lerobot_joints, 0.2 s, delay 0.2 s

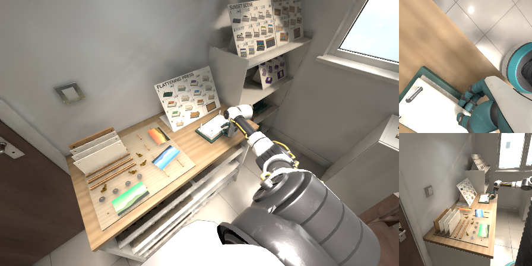R joints 16 46 64 52 -69 154, 473 -598 43, 83 9 -54, -54 -5 -84, 9, tips 16 36 124, 24 60 125, 5 59 125, -10 43 56, -22 42 51. Torso joints 424. Base. Head -40 46. Camera 56 -58 707, 53 -44 -73, -64 -77 0
{"j1.pos": 16.4, "j2.pos": 45.9, "j3.pos": 64.2, "j4.pos": 52.4, "j5.pos": -69.4, "j6.pos": 154.1, "grip.pos": 9, "thumb_x.pos": 15.6, "thumb_y.pos": 35.6, "thumb_z.pos": 123.8, "index_x.pos": 23.9, "index_y.pos": 59.7, "index_z.pos": 125.0, "middle_x.pos": 5.3, "middle_y.pos": 59.2, "middle_z.pos": 124.7, "ring_x.pos": -10.0, "ring_y.pos": 43.2, "ring_z.pos": 55.8, "little_x.pos": -21.8, "little_y.pos": 42.1, "little_z.pos": 51.2, "t1.pos": 423.8, "forward.pos": 0.0, "left.pos": 0.0, "turn_left.pos": 0.0, "pan.pos": -40.0, "tilt.pos": 46.1}

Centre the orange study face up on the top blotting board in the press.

{"j1.pos": 0.6, "j2.pos": 56.0, "j3.pos": 77.2, "j4.pos": 64.8, "j5.pos": -59.6, "j6.pos": 161.2, "grip.pos": 10, "thumb_x.pos": 15.6, "thumb_y.pos": 34.6, "thumb_z.pos": 123.8, "index_x.pos": 24.1, "index_y.pos": 60.3, "index_z.pos": 124.5, "middle_x.pos": 6.3, "middle_y.pos": 60.2, "middle_z.pos": 124.7, "ring_x.pos": -10.0, "ring_y.pos": 42.2, "ring_z.pos": 57.8, "little_x.pos": -21.8, "little_y.pos": 42.1, "little_z.pos": 54.2, "t1.pos": 423.8, "forward.pos": -0.1, "left.pos": 0.0, "turn_left.pos": 0.0, "pan.pos": -40.0, "tilt.pos": 46.1}
